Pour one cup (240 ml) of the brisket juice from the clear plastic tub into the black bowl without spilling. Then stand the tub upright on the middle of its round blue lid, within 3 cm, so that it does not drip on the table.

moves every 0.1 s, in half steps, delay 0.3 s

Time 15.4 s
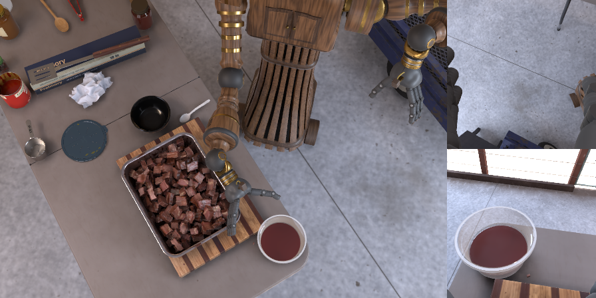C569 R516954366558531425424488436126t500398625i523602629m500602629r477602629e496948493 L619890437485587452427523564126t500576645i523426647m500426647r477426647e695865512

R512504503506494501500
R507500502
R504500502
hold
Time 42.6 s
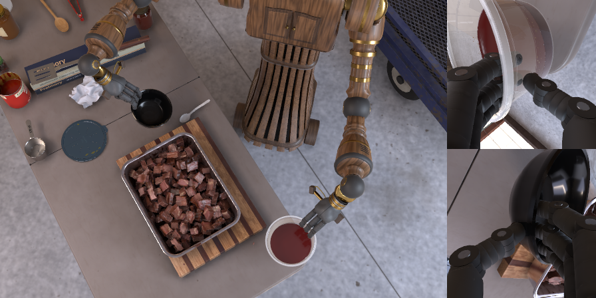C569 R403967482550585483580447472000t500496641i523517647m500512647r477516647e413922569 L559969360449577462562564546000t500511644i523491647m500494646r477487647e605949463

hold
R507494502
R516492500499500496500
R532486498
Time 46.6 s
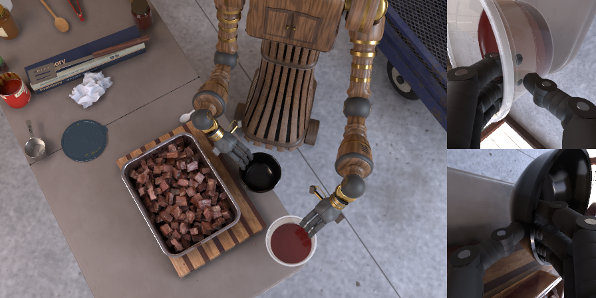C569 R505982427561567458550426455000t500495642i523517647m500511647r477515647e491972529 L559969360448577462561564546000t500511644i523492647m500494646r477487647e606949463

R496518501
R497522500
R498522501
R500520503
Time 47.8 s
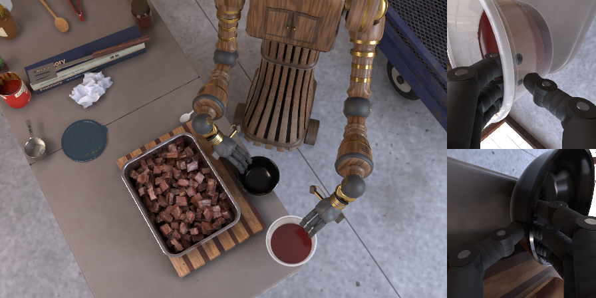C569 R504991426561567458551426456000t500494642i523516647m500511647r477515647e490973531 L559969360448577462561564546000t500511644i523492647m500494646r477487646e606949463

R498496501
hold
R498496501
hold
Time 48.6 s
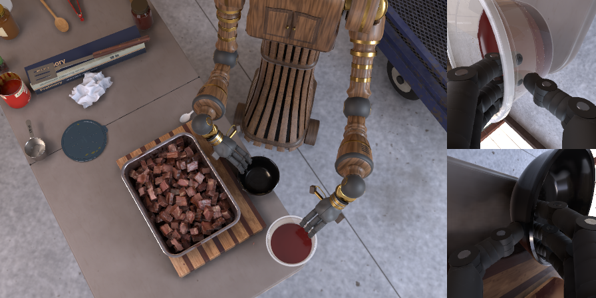C569 R504991426561567458551426456000t500494642i523516646m500511646r477515647e490973531 L559969360448577462561564546000t500511644i523492647m500494646r477487646e606949463

Rt500499500i500501500m500501500r500501500 L498490507497504502500
R501496502499500498500t500498500i500502500m500502500r500501500 L497486510498506504500t500479489i500518490r500520489
Rt500496500i500503499m500502499r500502499 L496484514498510504500
Rt500496500i500504499m500503499r500502499 L497482515498512504500
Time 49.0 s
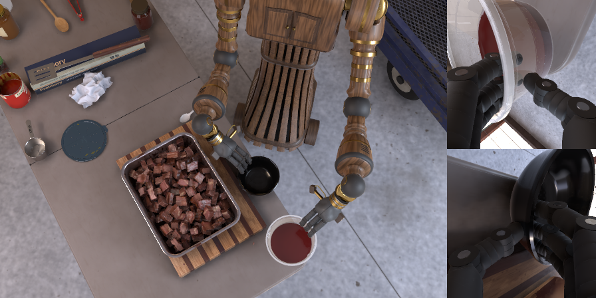C569 R504991426561568458551427455000t500494642i523516647m500511647r477516647e490973531 L559969361448577462562564545000t500511644i523492647m500494646r477487646e606949463

R500500503t500482502i500513500m500513500r500511499 L494480518499514506500
Rt500472502i500516500m500518500r500518499 L493478521499516506500
Rt500479502i500511500m500514500r500513499 L490476523499518506500
R500496503t500494501i500498500m500502500r500499500 L490476526497520505500
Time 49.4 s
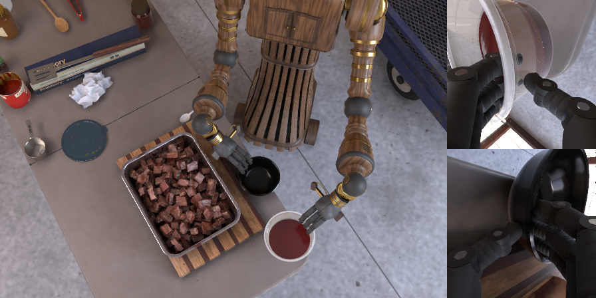C569 R504990426561567458551426455007t500490642i523520646m500515646r477520647e490973531 L558966364444576466564565540000t500512644i523492646m500494646r477488646e607949463

R500490503t500495500i500500501m500503500r500499500 L488480530498520507500
R500480503i500499500 L486484534499520506500
R500464503i500502500 L484488538499520506500
R498448501 L481492541498518507500
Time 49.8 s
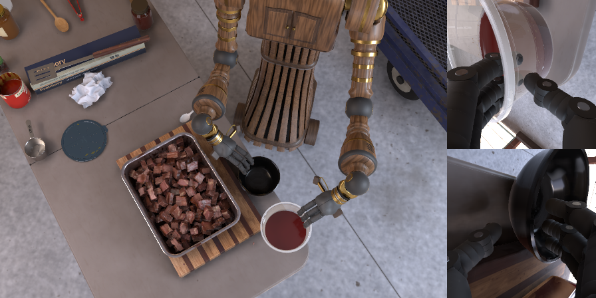C569 R504990426561567458550426455042t500470645i523532647m500529647r477533646e490973531 L556962368439574473567567532000t500512644i523492646m500494646r477488646e608948463

R491430495498494501500 L478496543499518506500
R483418488497486502500 L478498546499520506500
R474426477498480504500 L476502547501520507500
R469442468497474505500 L475506546499518506500
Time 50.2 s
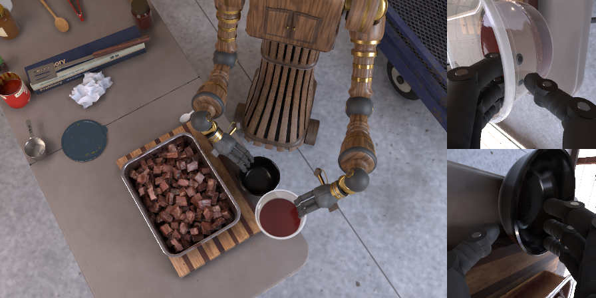C569 R503981426561567458551426456047t500467645i523532647m500531647r477531647e488971527 L552960377433572483569569521000t500512644i523492646m500494646r477488646e607951465

R467452465495470504500 L477506541499516506500
R467460465494470505500 L481504538499514506500
R470466462495470507500 L485502532499510506500
R473470460495472507500 L487502528501510504500
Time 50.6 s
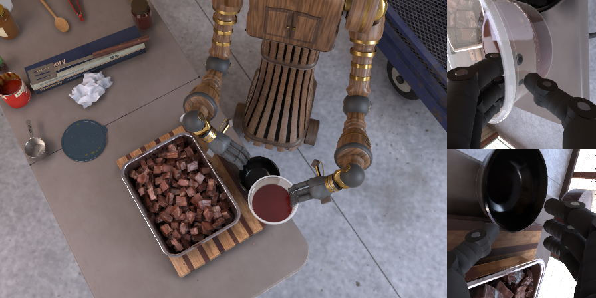C569 R499968421564568465559427465047t500467645i523532647m500531647r477531647e481965516 L547961386430570492570571512000t500512644i523492646m500494646r477488646e606954468

R478470456494472505500 L490500523501508504500
R484474451494472505500 L492500516501506504500
R496478447495474507500 L496498511500504503500
R506484447495476507500 L498498507500502503500
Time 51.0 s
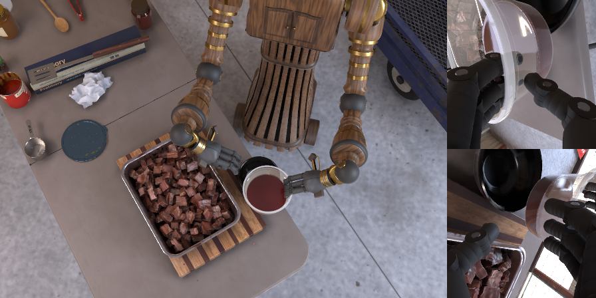C569 R492960413568570478567428482047t500467645i523532647m500531647r477531647e474953502 L543963393428569498569572506000t500512644i523492646m500494646r477488646e604956471

R511488453497480505500
R511492463498486504500 L501496504
R506496475497490502500
R503498488
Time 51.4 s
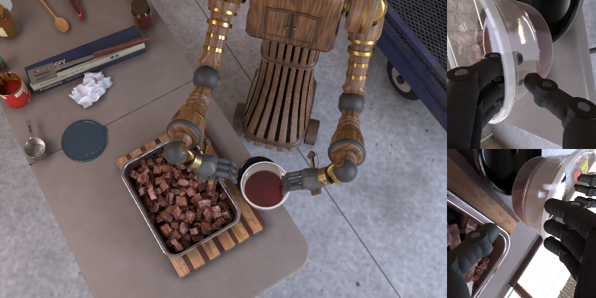C569 R490956402569572490572431500047t500467645i523532647m500531647r477531647e473936488 L542963396427569501569573504000t500512644i523492646m500494646r477488646e603957472

R502498496498498501500
hold
hold
R501498502
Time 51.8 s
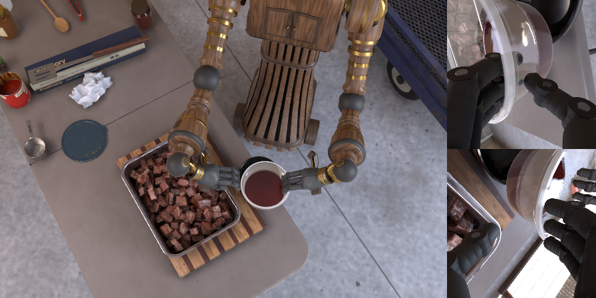C569 R492955396569573495573432507047t500467645i523532647m500531647r477532647e474925481 L542963396427569501569573504000t500512644i523492646m500494646r477488646e603957472

R501498502
R507498502
R515500503
R529500508500502500500
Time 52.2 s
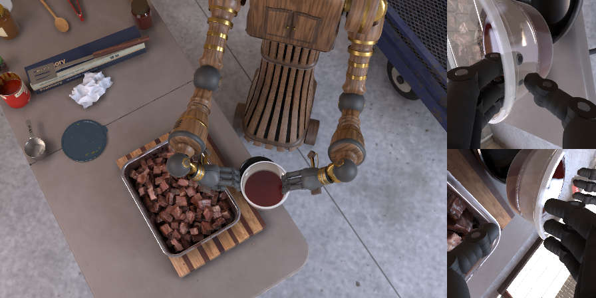C569 R492955395568573495573432507047t500467645i523532647m500531647r477532647e474924481 L542963396427569501569573504000t500512644i523492646m500494646r477488646e603957472

R539502510
R540514509501502502500
R533522507t500504500i500495500m500495500r500496500 Lt500479490i500519490m500513493
R519526505t500505500r500495500
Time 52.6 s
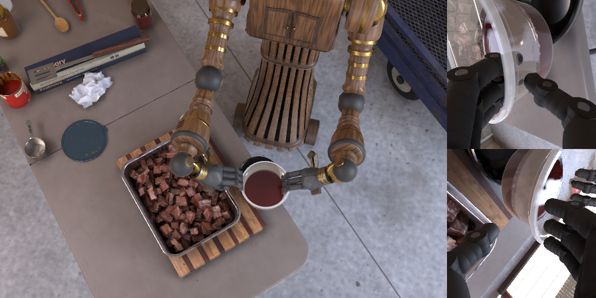C569 R495955396568573494573432507047t500467645i523532647m500531647r477532647e476927481 L542963396427569501569573504000t500512644i523492646m500494646r477488646e603957472

R508524504i500495500m500495500r500495500
R501518502t500505500i500495500m500495500r500495500
R501510502t500505500i500495500m500495500r500495500
Rt500505500i500495500m500495500r500495500 L501496502
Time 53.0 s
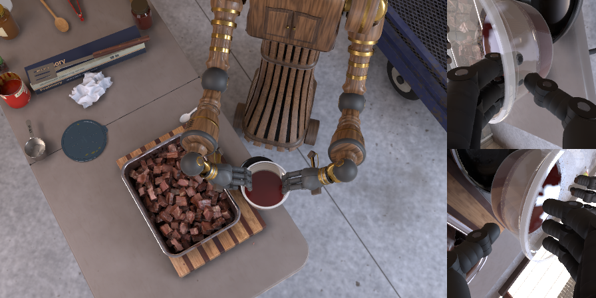C569 R502960397568573494574433506042t500469645i523529647m500528647r477529647e481932483 L542963396427569501569573504000t500512644i523492646m500494646r477488646e603957472

R501500502t500505500i500495500m500495500r500495500
Rt500505500i500495500m500495500r500495500
Rt500505500i500495500m500495500r500495500
Rt500505500i500495500m500495500r500495500
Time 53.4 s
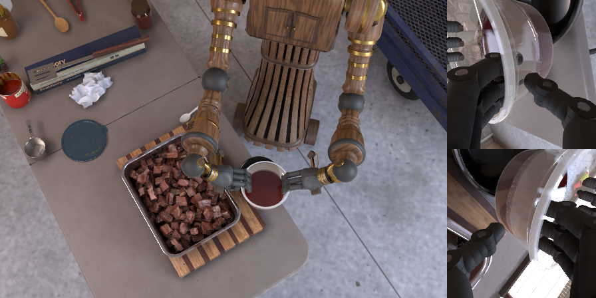C569 R503963397568573494574433506031t500474645i523523647m500523647r477523647e481933483 L542963396427569501569573504000t500512644i523492646m500494646r477488646e603957472

Rt500504500i500495500m500495500r500495500
Rt500504500i500499500m500495500r500495500
Rt500504500m500494500r500495500
Rt500504500m500494500r500495500
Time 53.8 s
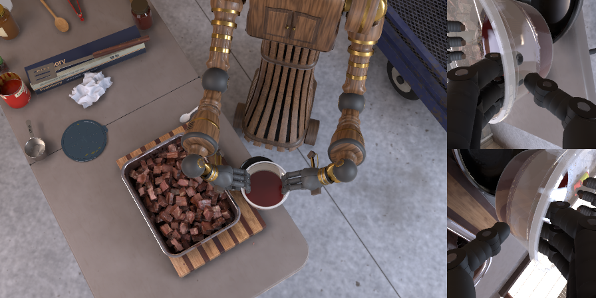C569 R503963397568573494574433506019t500480645i523518647m500517647r477517647e481933483 L542963396427569501569573504000t500512644i523492646m500494646r477488646e603957472

Rt500504500m500494500r500498500
Rt500504500m500494499r500500499
Rt500504500m500497499
Rt500504500m500499499
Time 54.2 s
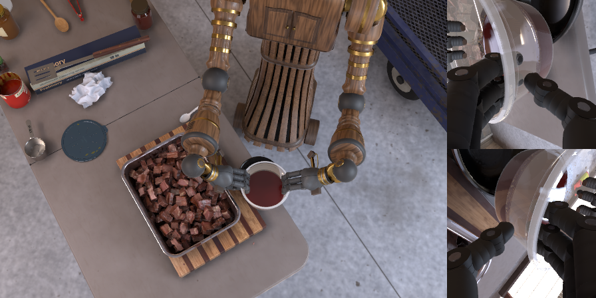C569 R503963397568573494574433506010t500484645i523517647m500511647r477513647e481933483 L542963396427569501569573504000t500512644i523492646m500494646r477488646e603957472

Rt500504500
Rt500501500i500498499m500498499
Rt500511495i500492497m500492497r500494498
Rt500521488i500486495m500485494r500488495
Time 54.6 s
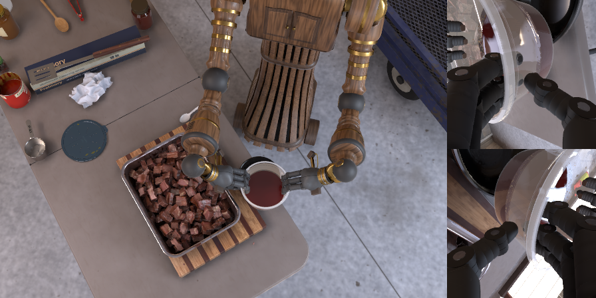C569 R503963397568573494574433506004t500488645i523517647m500509647r477513646e481933483 L542963396427569501569573504000t500512644i523492646m500494646r477488646e603957472

Rt500526483i500483493m500482491r500484493
Rt500525485m500483492
Rm500483492
R498496501497500500500
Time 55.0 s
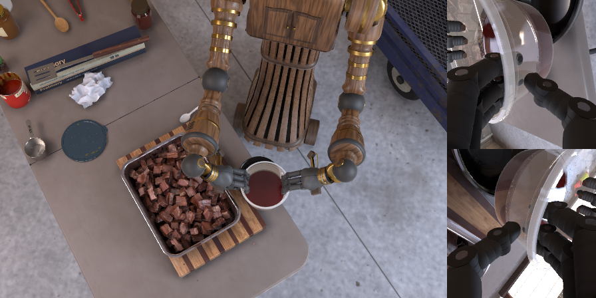C569 R503963397568573494574433506000t500491644i523516646m500508647r477512646e481933483 L542963396427569501569573504000t500512644i523492646m500494646r477488646e603957472

Rt500523486 L503496500498500504500
R500496500496500501500 L502494499495500504500
R499494498493500501500 L503492498492500503500
R498494497490500497500 L502490496490500503500
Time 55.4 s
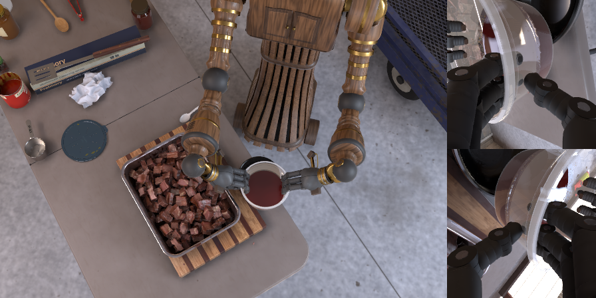C569 R503963397567574494574433506000t500492643i523515646m500507646r477512645e481933484 L542963396427569501569573504000t500512644i523492646m500494646r477488646e603957472

R498494494488500497500 L501490494487500503500
R497494492484500500500 L499490493484500502500
R495492491482500499500 L498490491483500501500
R494492489480500498500 L497490490480500501500
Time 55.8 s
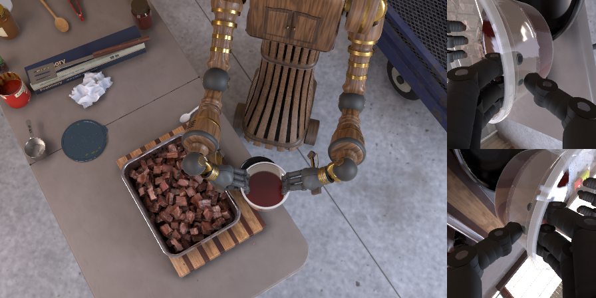C569 R503962396567573490574433510000t500492643i523515646m500507646r477511645e481934484 L542963395427568497568573500000t500512644i523492646m500494646r477488646e603958473

R494492489479500499500 L496490488478500502500
R493494488476500499500 L497490487477500503500
R494496487478500497500 L497492487477500503500
R494498487479500499500 L497494490478500502500t500480491i500520489
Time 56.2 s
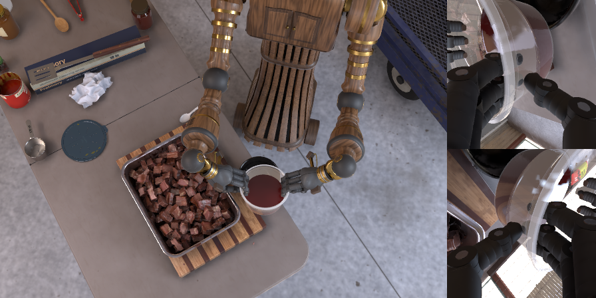C569 R502961393567571481574435518000t500492643i523515646m500507646r477511645e481938487 L541961392428568488569572490000t500512644i523492646m500494646r477488646e602959474

R494498489479500499500 L497496490478500502500
R495500491480500498500 L497498490480500503500
R495500491482500499500 L498498491482500504500
R497502492484500500500 L501498494484500502500
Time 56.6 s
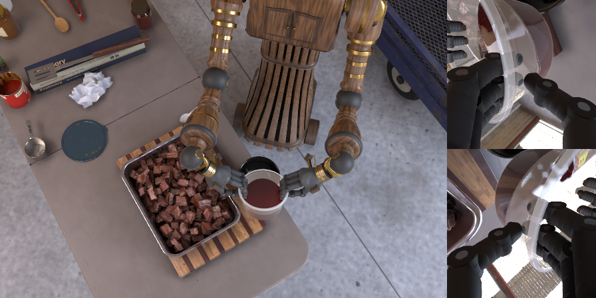C569 R501960390567567469574439529000t500492643i523515646m500507646r477511645e481941489 L540960389428565477569569479000t500512644i523492646m500494646r477488646e602960477

R499504496486500498500 L502500496486502501500
R499502498488500497500 L503500498488502502500
R499502498489500499500 L503500500490500503500
R500502500492500499500 L501500502491500502500
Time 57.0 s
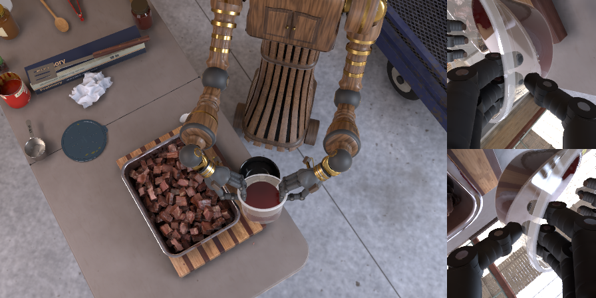C569 R500961387568562460574443537000t500492643i523515646m500507646r477511645e481944492 L539961386428561468569566470000t500512644i523492646m500494646r477488646e601962480

R498500501494500499500 L501500502492502503500
R498500501494498499500 L502500503495502504500
Rt500522487m500482491r500485494
hold
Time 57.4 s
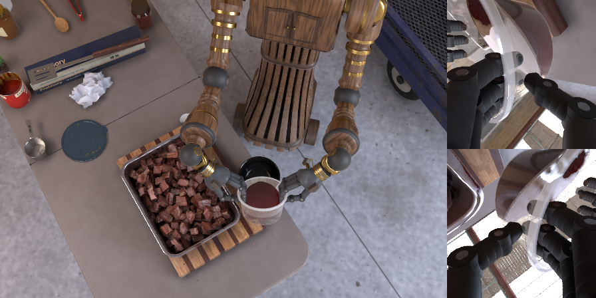C569 R500962386568558455574446541000t500492643i523515646m500507646r477511645e481947494 L539961386428559463569562464000t500512644i523492646m500494646r477488646e601964482

R500498503
R500498503
hold
hold
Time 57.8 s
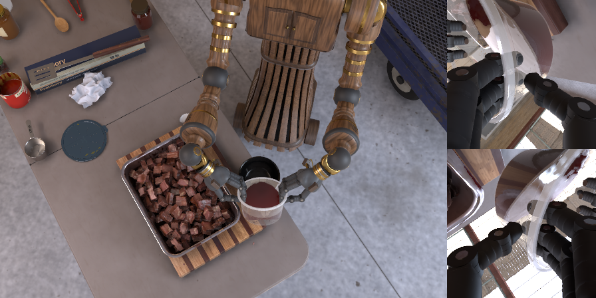C569 R500962386568557454573447543000t500492643i523515646m500507646r477511646e481948495 L539962386427558462569562463000t500512644i523492646m500494646r477488646e601964483

hold
hold
L501496502498502501500
R500498503499500498500 L501496502497502502500
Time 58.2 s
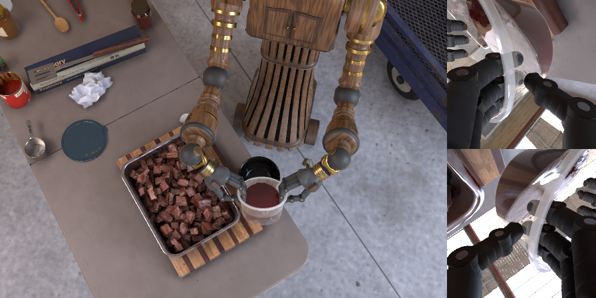C569 R500962386568557454573447543000t500493642i523515646m500507646r477511646e481948495 L539962386427558462569563463000t500512644i523492646m500494646r477488646e602964483

R500498503497500500500t500521489r500485493 L502498503497500502500
R501498502496500501500 L502498503496500501500
R498498501494498499500 L502498503494502502500
R500500503496498498500 L502498503494502502500
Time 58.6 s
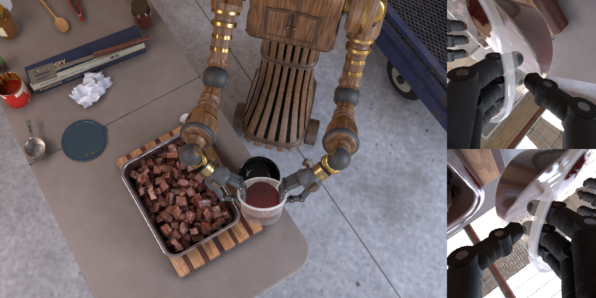C569 R500962386568557453573447543000t500493642i523515646m500507646r477511646e481948495 L539962386427557462569562462000t500512644i523492646m500494646r477488646e602965483

R500500503496500498500
R498498501496500498500 L501498502496502501500
R498498501496498501500 L501498502494502502500
R500498503496498501500 L502498503495500504500
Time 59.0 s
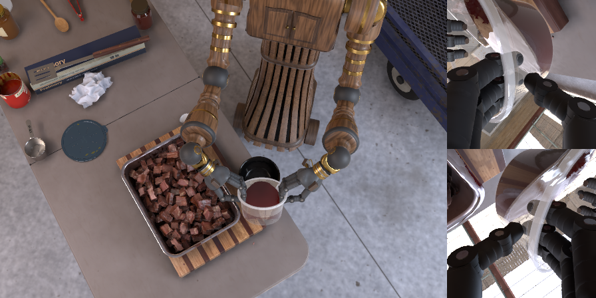C569 R500963386568555451574449545000t500493643i523515646m500508646r477511646e481949496 L539962386428556460569561460000t500512644i523492646m500494646r477488646e602965484

R500498503496500498500 L502498503495500504500
R500498503496500498500t500520489i500483493m500481490r500484492 L501498504494502502500
R498498504494498499500
R498498504494498499500 L502498506496502501500
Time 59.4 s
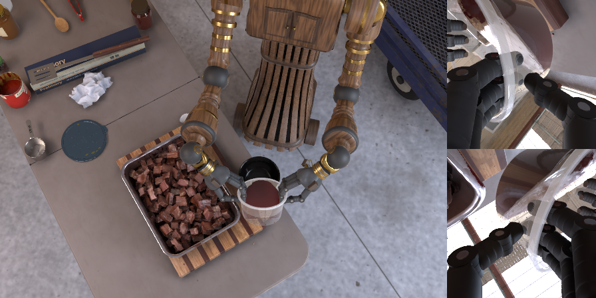C569 R500963386567554450574451546000t500493643i523515647m500508647r477511646e481950497 L539962385428554458569560459000t500512644i523493646m500494646r477488646e602966486

R500498503 L502498506494502502500
R500498503496500498500 L502498503494502502500
R501498504494500499500 L502496503
R499498506494498499500 L502498506496502501500
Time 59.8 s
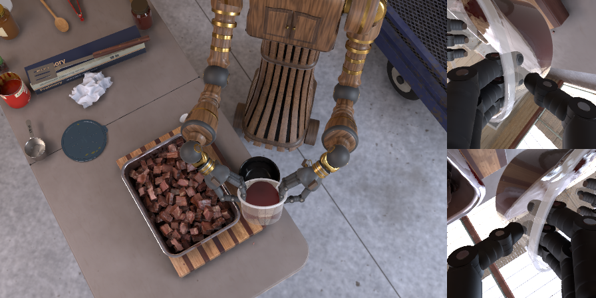C569 R500963387568552448574452548000t500493643i523515647m500508647r477511646e481952498 L539963386428553456569558456000t500512644i523492646m500494646r477488646e602967487

R498498504494498499500t500519490 L502498506494502502500
L501498504
R500498503496500498500 L501496504496500501500
R500496503494498499500 L501496504494500502500
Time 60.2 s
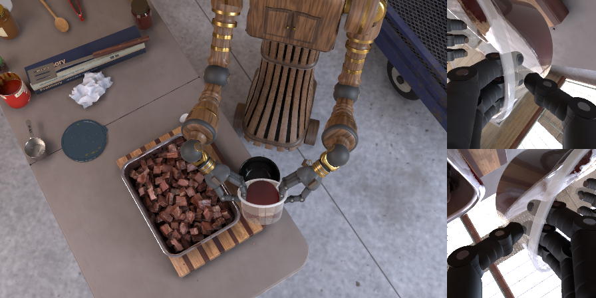C569 R500963387568550446574454550000t500493643i523515647m500508647r477511646e482953500 L539963386428552454569556454000t500512644i523492646m500494646r477488646e602968488

R499496506494498499500 L501496504494502502500
R498496504494500499500 L501496504
R500498503494500499500 L501496504496502501500
R500498503 L502498503494502502500
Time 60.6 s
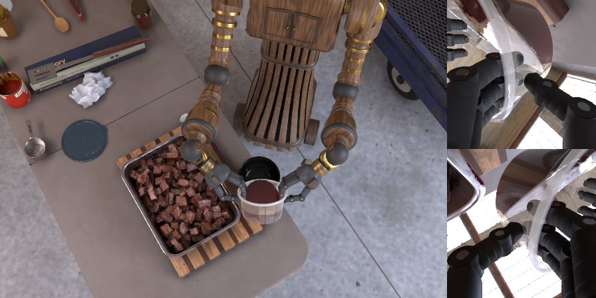C569 R500963387568548444574456551000t500493643i523515647m500508647r477511646e482954501 L539963387428550452569555453000t500512644i523493646m500494646r477488646e602969490

R501498504496498498500 L504498505494502502500
R499498506494498499500 L502498506
R498498504494500499500 L501496504496500501500
L501496504494500502500
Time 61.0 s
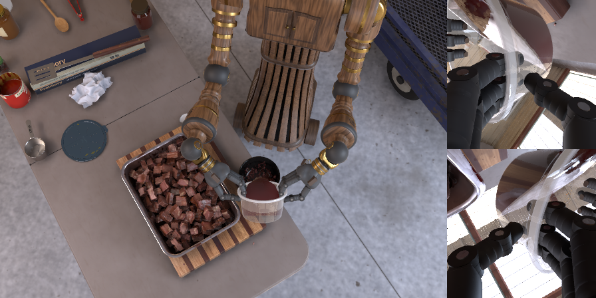C569 R500963388568546442574458553000t500493643i523514647m500508647r477511646e482956503 L539963387427548450569553450000t500512644i523493646m500495646r477488646e602969492

R498496504496498498500 L501496504494502502500
R498496504494498499500 L501496504494502502500
R500498503494500499500t500519490m500480489r500483491
R501498504 L504496505496502501500
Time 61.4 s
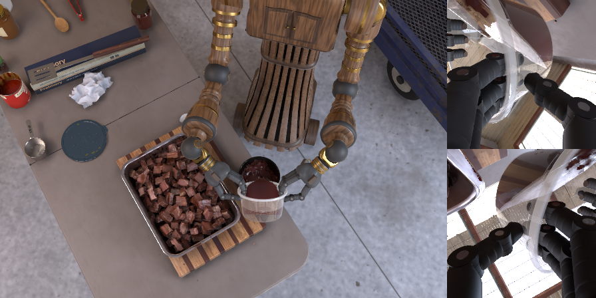C569 R500963388567544441574459554000t500493643i523514647m500508647r477511646e482957504 L539963387428546449569551449000t500512644i523493646m500495646r477488646e602970493

R499498506496498498500 L504496505494502502500
R498496504494498499500
L501496504496502501500
R500496503497500500500 L501496504496502501500
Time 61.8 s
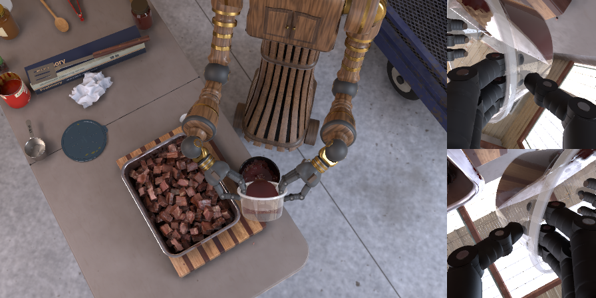C569 R500963388567542439574461555000t500493643i523514647m500508647r477511646e482958505 L539962388428545447569549447000t500512644i523493646m500495646r477488646e602970494

R500498503497500500500t500518491i500483492 L501498504497500502500
hold
R498498501499498498500
L501496502
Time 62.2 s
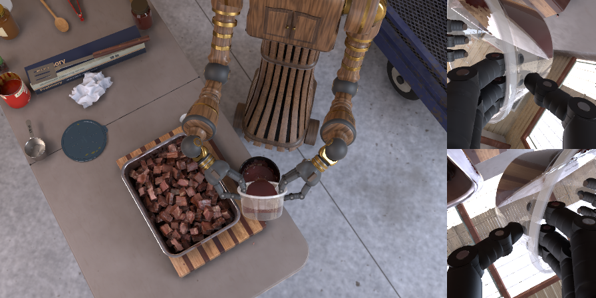C569 R500963389568540438574463557000t500493643i523514647m500507647r477511646e482958506 L539962388427543446569548445000t500512644i523493646m500495646r477488646e602971496

hold
hold
R500498503
hold
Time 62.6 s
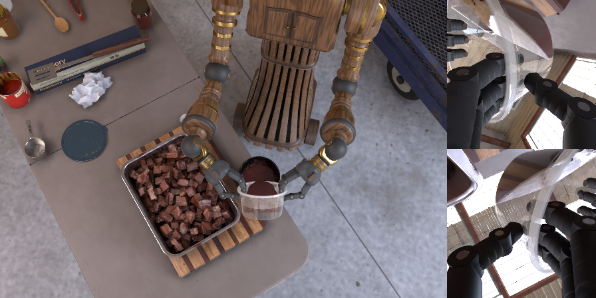C569 R500963389568539438574464557000t500492643i523514647m500507647r477511646e482959506 L539962388428542445569548446000t500512644i523493646m500495646r477488646e602971496

hold
hold
hold
hold
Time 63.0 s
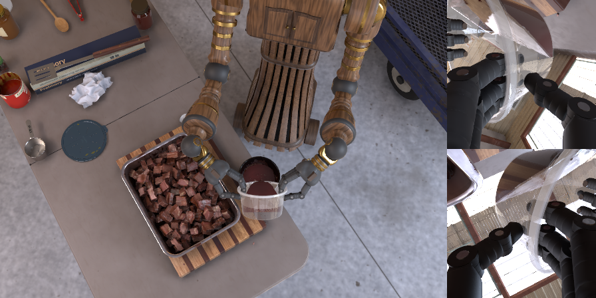C569 R500963389568539438574464557000t500492643i523514647m500507647r477511646e482959506 L539962388428542445569548445000t500512644i523493646m500495646r477487646e602971496

hold
hold
hold
hold
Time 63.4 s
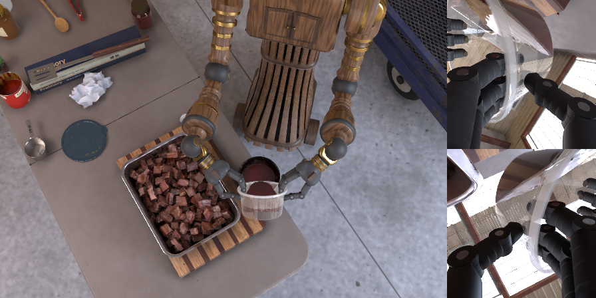C569 R500963389568539438574464557000t500492643i523515647m500507647r477511646e482959506 L539962388428542445569548445000t500512644i523493646m500495646r477488646e602971496

hold
Rt500517492r500482490
hold
hold
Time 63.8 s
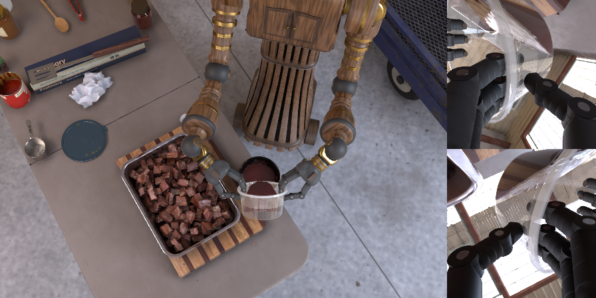C569 R500963389568539438574464557000t500492643i523514647m500507647r477511646e482959506 L539962388428542445569548445000t500512644i523493646m500495646r477487646e602971496

Li500519489r500521489
hold
hold
hold
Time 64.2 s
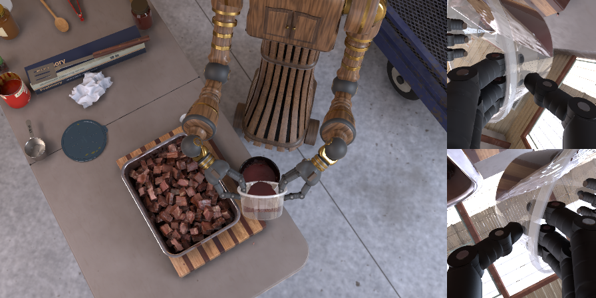C569 R500963389568539438574464557000t500492643i523514647m500507647r477511646e482959506 L539962388428542445569548445000t500512644i523493646m500495646r477488646e602971496

hold
hold
hold
hold
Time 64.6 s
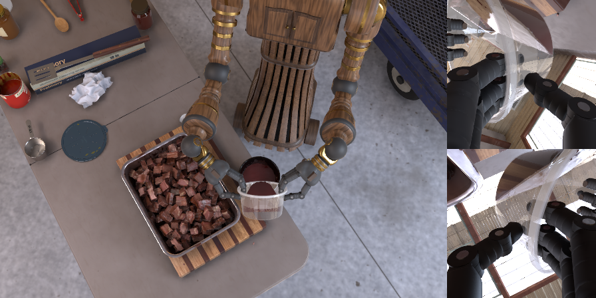C569 R500963389568540438574464557000t500492643i523514647m500507647r477511646e482959506 L539962388428542445569548446000t500512644i523493646m500495646r477487646e602971496

hold
hold
hold
hold
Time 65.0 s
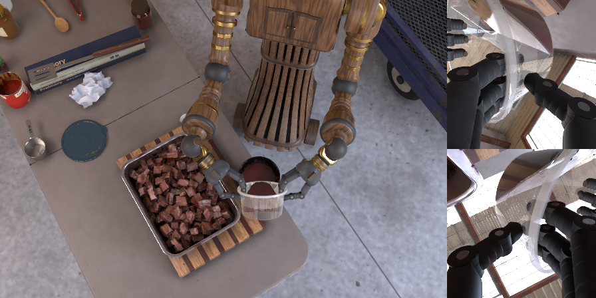C569 R500963389568540438574464557000t500492643i523514647m500507647r477511646e482959506 L539962388428542445569548446000t500512644i523493646m500495646r477488646e602971496

hold
hold
hold
hold
